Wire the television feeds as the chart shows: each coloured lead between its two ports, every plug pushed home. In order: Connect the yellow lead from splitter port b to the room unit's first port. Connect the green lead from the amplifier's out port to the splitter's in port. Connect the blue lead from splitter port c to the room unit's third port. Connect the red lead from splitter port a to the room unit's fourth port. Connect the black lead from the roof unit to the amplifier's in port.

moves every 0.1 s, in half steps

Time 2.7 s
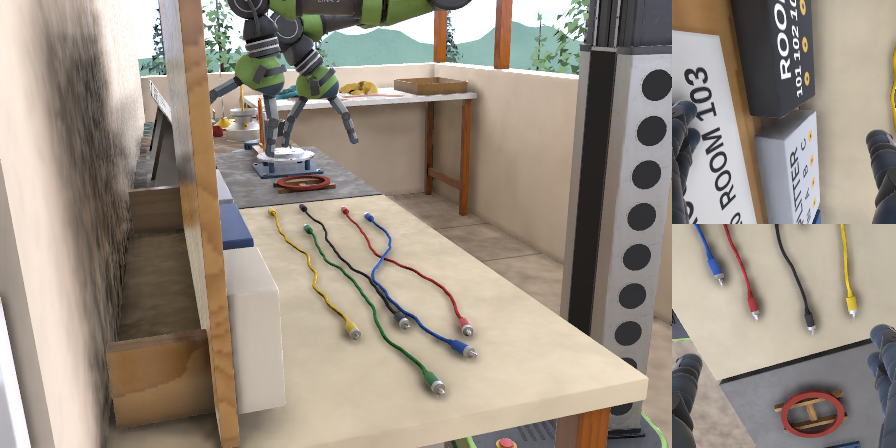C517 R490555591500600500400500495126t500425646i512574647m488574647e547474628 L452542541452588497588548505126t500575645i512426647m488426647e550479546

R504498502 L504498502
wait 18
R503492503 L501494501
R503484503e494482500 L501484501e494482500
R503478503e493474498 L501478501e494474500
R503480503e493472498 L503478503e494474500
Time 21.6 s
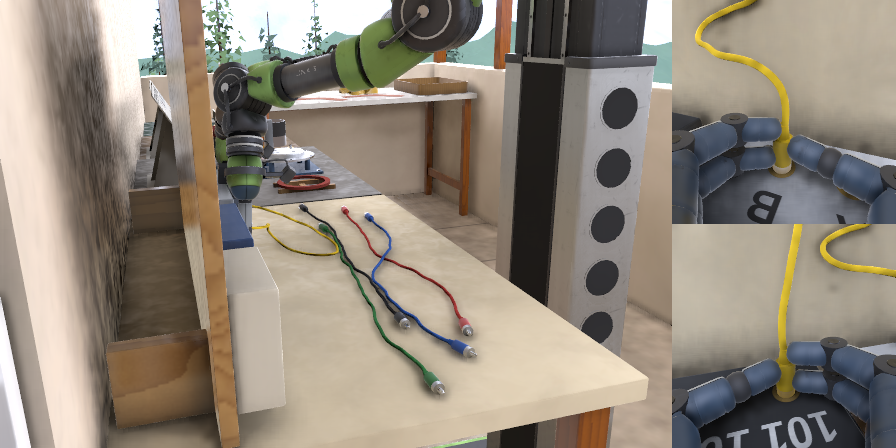C517 R447581546498597476532478408005t500489627i512510630m488512630e534501563 L457581511485595529519531407005t500511627i512490630m488488630e533494473

L478498494501500501500
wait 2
R485498495 L486498497
R492498497 L493498498
R497498497 L499498499
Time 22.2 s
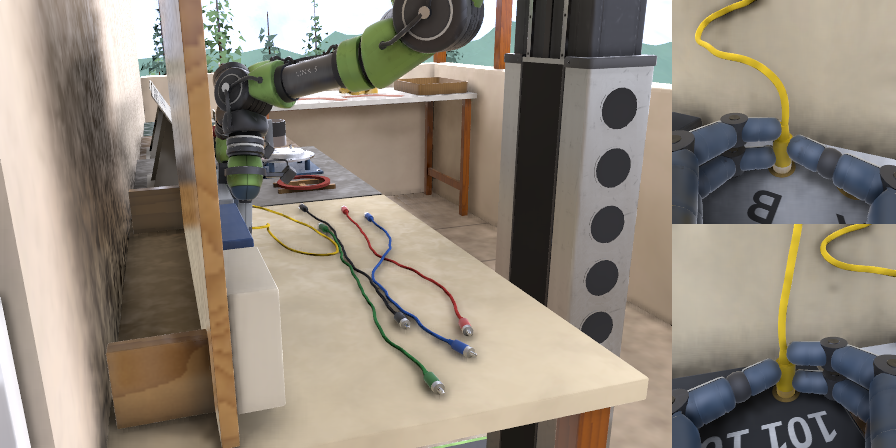C517 R447581546498597476532478408005t500489627i512510630m488512630e534501563 L457581511484594529518531407005t500511627i512490630m488488630e534495473

R500498497500500500500t500514491i500488493 L501500499t500486491
R500498497t500510494i500492495m500491495 L501500499t500491494i500508495m500509495
Rt500500499i500500498m500499498 Lt500500499i500500499m500501499
Rt500493502i500506500m500505500 Lt500507502i500494500m500495500
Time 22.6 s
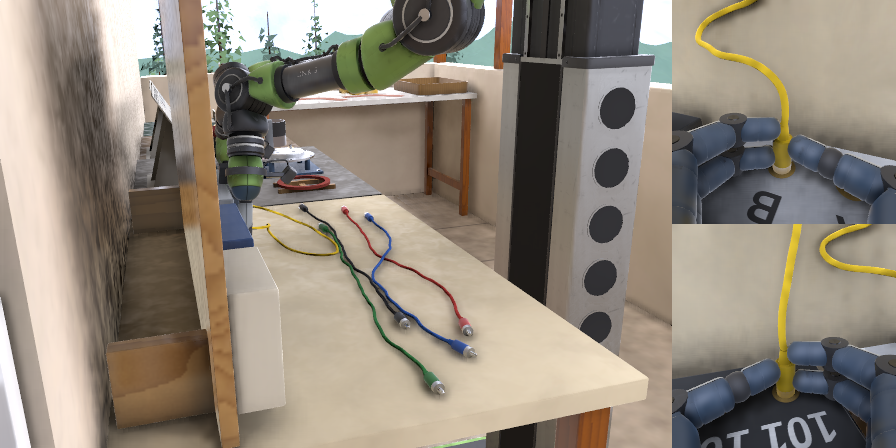C517 R447581546498597476532478408007t500488627i512511630m488513630e535501563 L457581511484594529518532407007t500512627i512489630m488487631e535495473

Rt500492502i500507501m500505500 Lt500508502i500493500m500495500
Rt500492502i500507501m500505500 Lt500508503i500493501m500495500
Rt500496502i500504501 Lt500504502i500496501
Rt500499500i500501500m500501500 Lt500501500i500499500m500499500
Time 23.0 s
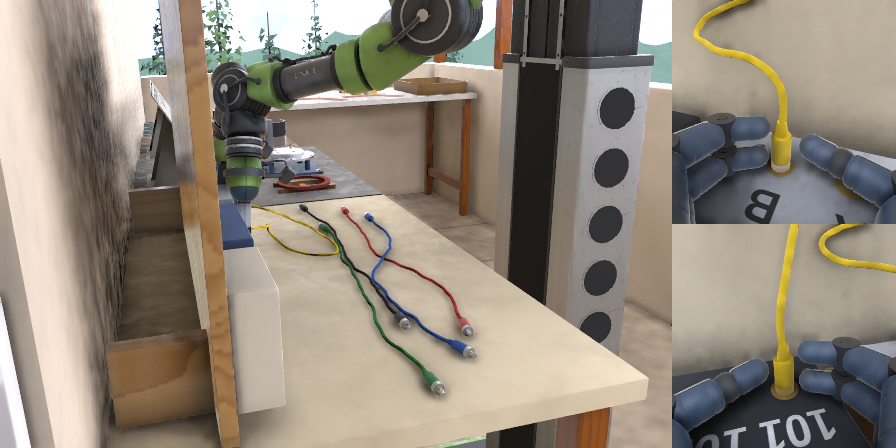C517 R447581546498597476532478408021t500480630i512518631m488518630e535501563 L456581510484594529519532407020t500520630i512482631m488482631e535495473

R507496502t500501500 L506496500t500499500
R511486506 L513486499i500501500m500501500
R517476509 L521474496
R524470510 L530468494
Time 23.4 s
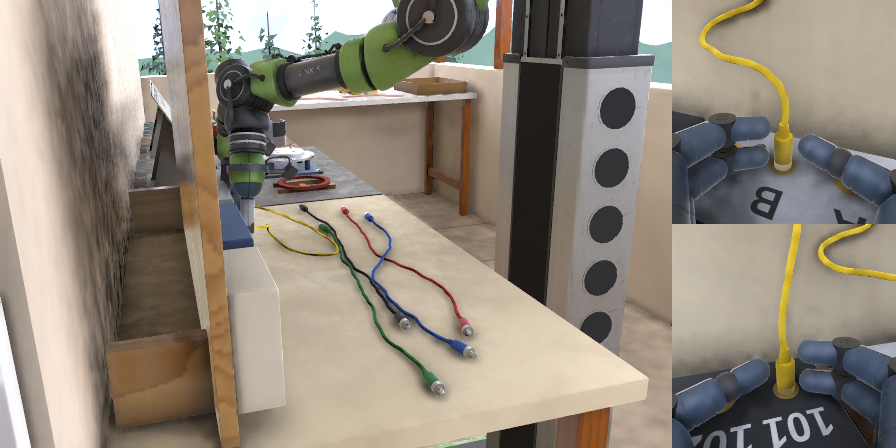C517 R448579547498597476532478408019t500481629i512518631m488518630e536501563 L458579511484594529518532407019t500519630i512483631m488483630e536496472

R534468509500502500500 L540468490500498500500
R549466511501512499500 L559468472499486499500
R566466514504524499500t500498500i500502500m500502500 L578468448497474494500t500502500i500498500m500498500
R572472514506536497500 L591474422495460491500
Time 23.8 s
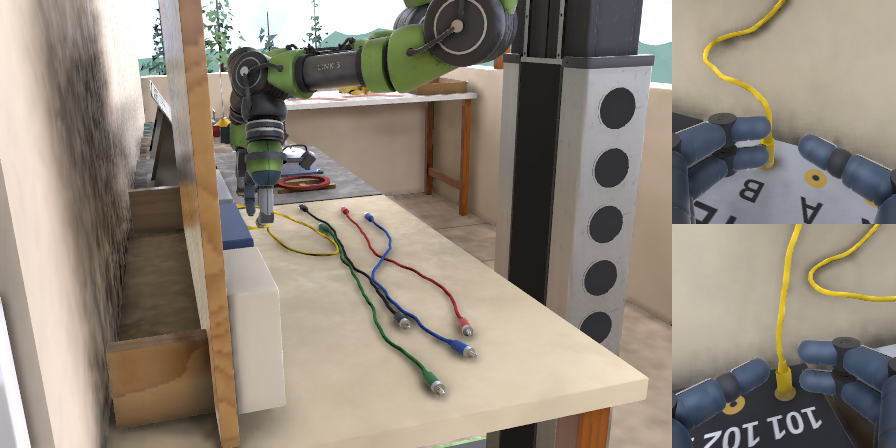C517 R455574549497597477526479406021t500481629i512518631m488518630e543501565 L467574506483595527526531408020t500519630i512482631m488482630e545499468

R572478514507544496500t500496500i500504500m500504500 L594480402496454490500t500504500i500496500m500496500
R568488513507548496500 L593488389495448489500
R563494511507548496500t500497500i500503500m500503500 L589494382495448489500t500503500i500496500m500496500
R559500510507548496500 L586500376493446487500t500502500
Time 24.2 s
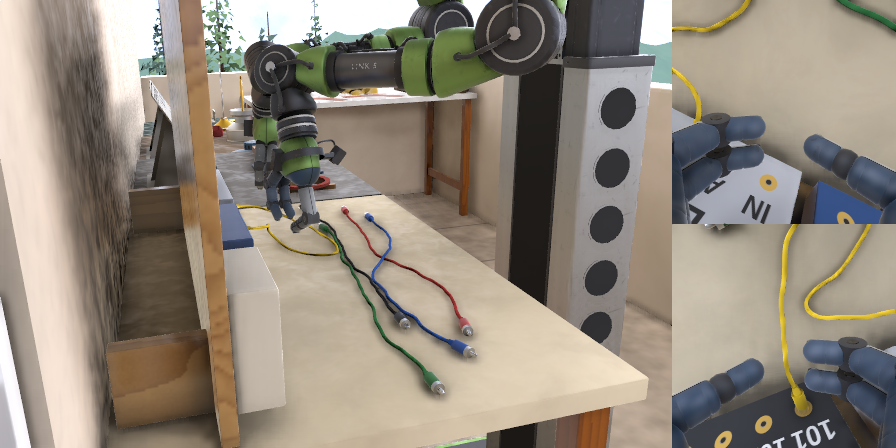C517 R466572551493598482501482402028t500477630i512522631m488522630e551500567 L481573489482596520551526418027t500523630i512478631m488478631e559501459

R558504511509548495500 L585504372493448490500
R555506511509548495500 L584506370495448491500
R554508510509550495500 L582508369493448493500
R551510510507550496500 L581512368493448493500
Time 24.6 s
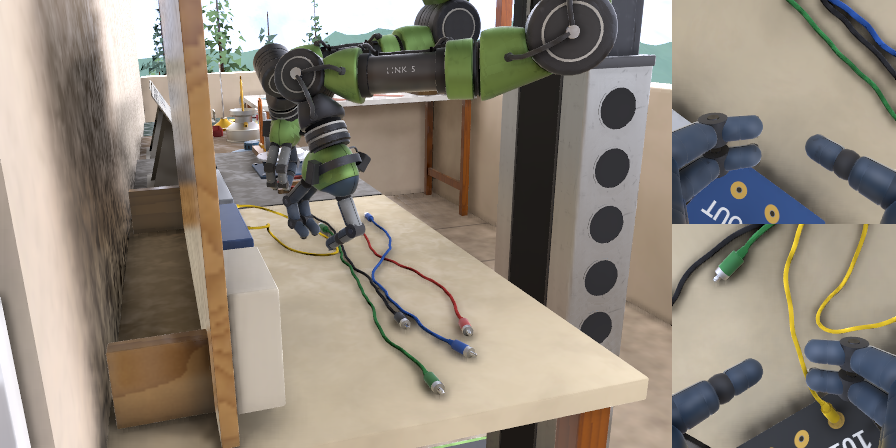C517 R474573553492599488475487404029t500476630i512522631m488522630e554500569 L493574469482598512573522435029t500524630i512477631m488477631e572501455

R549512508507550496500 L578514368493446493500
R546514508507550496500 L575516367493446493500
R545516507507548496500 L574516369492446491500
R544518508507548499500 L571518372492448491500
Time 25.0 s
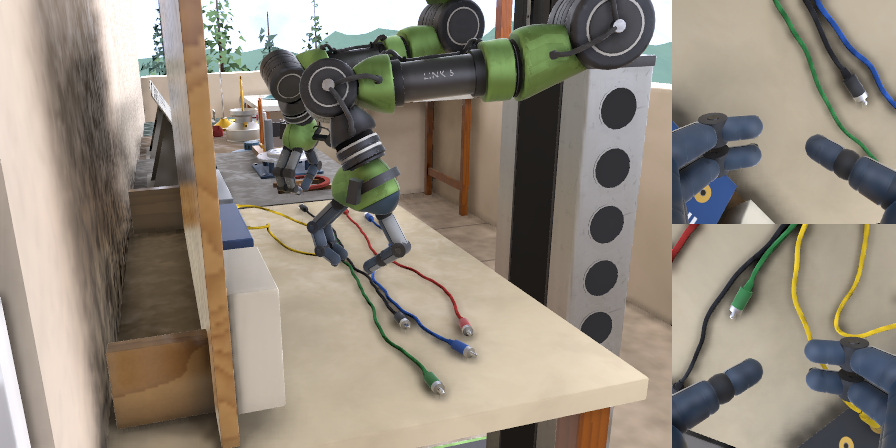C517 R481576554491599494451491413029t500476630i512522631m488522630e556499570 L505576448484599505589517458030t500524630i512477631m488477631e582500457

R542520507504546502500 L568520374492448488500
R539520507503546503500 L564522378492448488500
R539522507501546504500 L561522381492446488500
R537522507501546504500 L555524387492446488500
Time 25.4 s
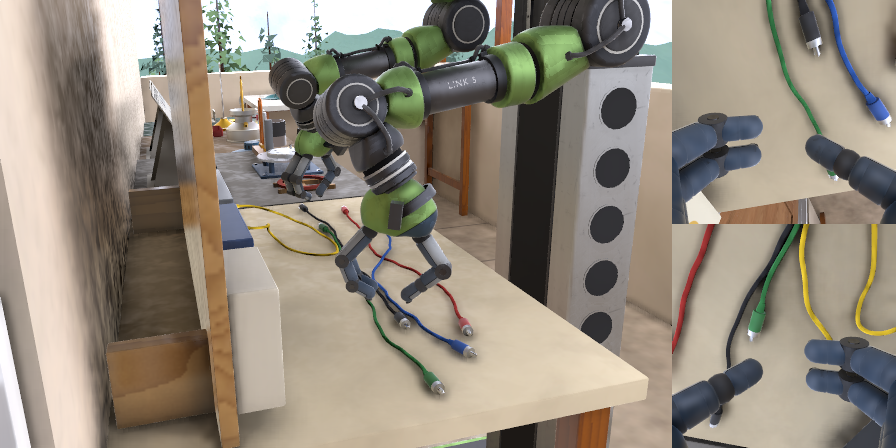C517 R487579556489599499431491428029t500476630i512522631m488522630e558498571 L515579430489599498598510484030t500524630i512477631m488477631e582500462

R532524505501548504500 L552524392492446488500
R527524505503548503500 L546526401492446488500
R524526505501550501500 L542526413492448491500
R520524503503544500500 L530524436490454493500
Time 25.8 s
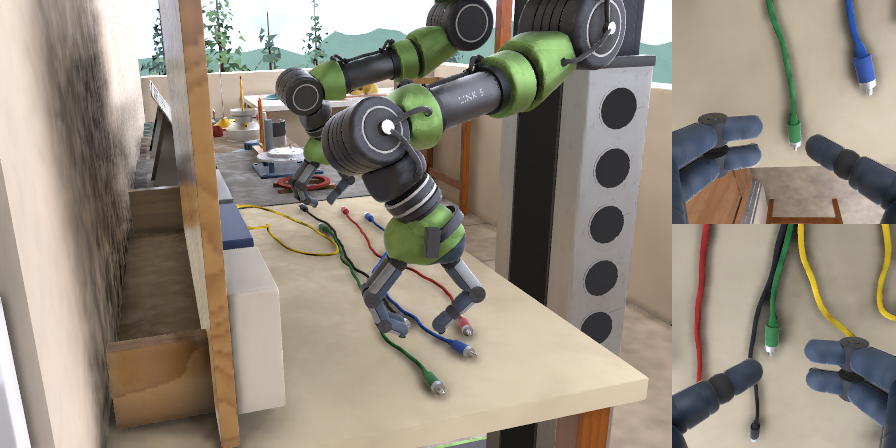C517 R491583556487599503415491448029t500476630i512522631m488522630e560498571 L522583415496600492599505512030t500524630i512477631m488477631e576501464

R513520502500536500500 L519520457492462494500
R507514502500524500500 L510514476
hold
L503502497
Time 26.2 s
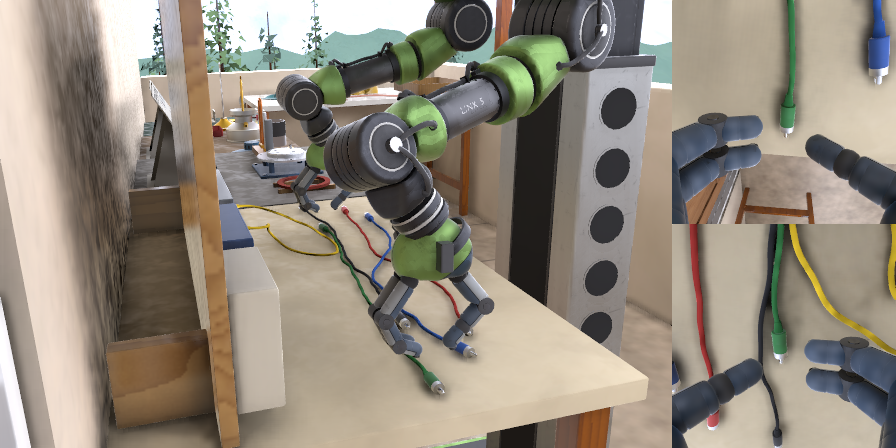C517 R492585557488599505409491459029t500476630i512522631m488522630e560498570 L524586410499599489597503524030t500524630i512477631m488477631e572501462

L501500501500498500500
hold
hold
R500508500502500496500t500504500i500496500m500496500 L501510501501498499500t500496500i500504500m500504500
R497518500503500492500t500503499i500498500m500498500 L501524504503496497500t500495498i500503499m500503499
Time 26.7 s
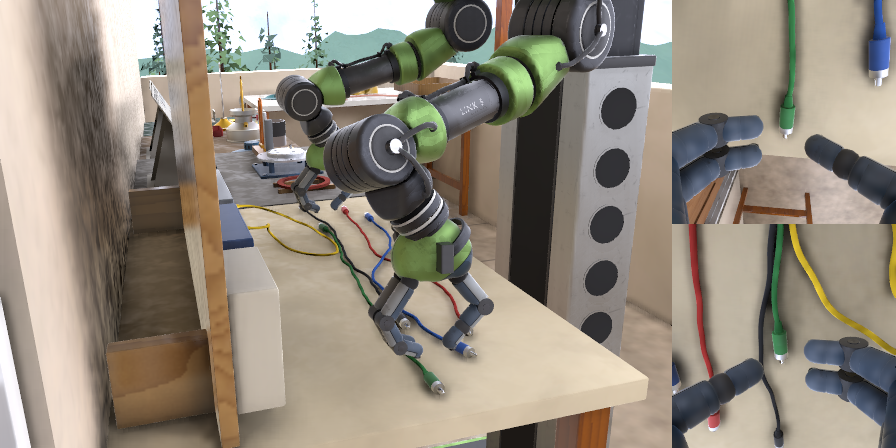C517 R492586557489599505409492460026t500478630i512521631m488521630e560498570 L524586411500599490597503525027t500522630i512478631m488478631e572501462

R496534498505502487500t500508496i500494498m500494498 L501540504503494494500t500497500i500503500m500503500
R496542498506502486500t500502499i500498499m500499499 L501552504504494493500t500495498i500504499m500504499
R496544498505502487500t500507497i500494498m500494498 L500550503t500490495i500508497m500508497
R497538500504502490500t500498502i500501501m500501501 L500542503t500501500i500501500m500501500
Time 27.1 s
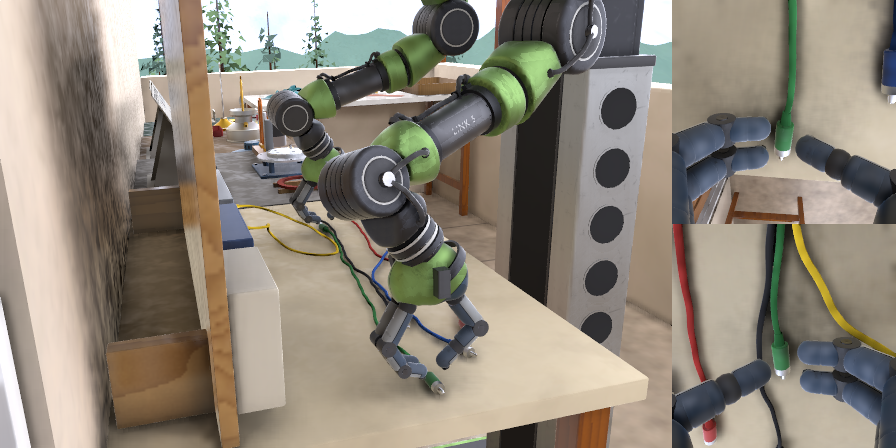C517 R491592556495600508408499460016t500484627i512517629m488517629e553500568 L524594411503600492596499528013t500514627i512484629m488484629e568501459

R500528500t500503499i500497499m500497499 L501530501
R501518501t500497503i500502502m500501502 L503520503t500506503
R497512500i500501501m500501501 Li500498501m500498501
R493508498 Lt500501501
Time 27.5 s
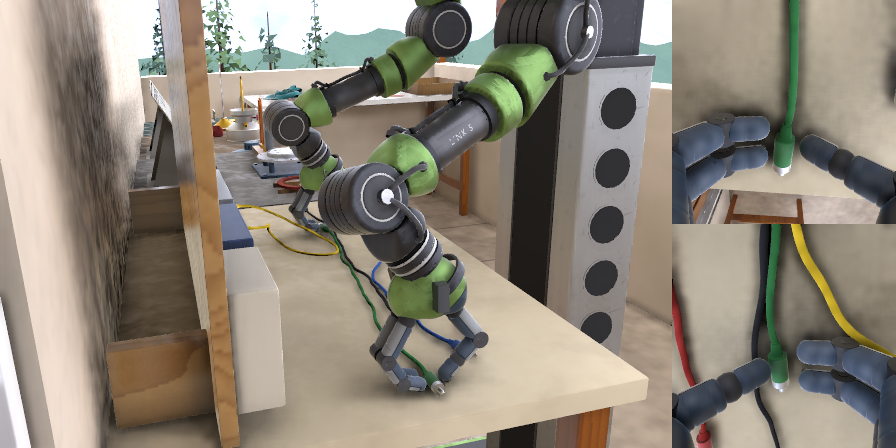C517 R491595556497600509408501461019t500482629i512517630m488517630e550500567 L524597411503600492596499528021t500520629i512482630m488482630e566501458

R490506496
R490506496t500499500
R493508496
R496510498t500501500i500496500m500496500 Lt500497501i500504500m500504500
